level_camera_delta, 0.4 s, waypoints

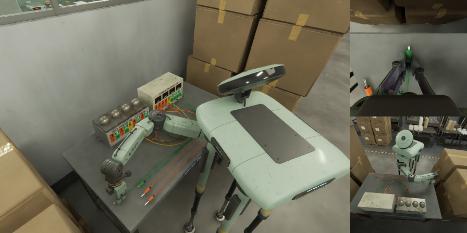R -255 933 426, -3 100 -4, -77 0 64, 11. Base. Camera 952, 2 67 75, 100 -3 0

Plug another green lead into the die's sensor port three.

R492438516500518500489
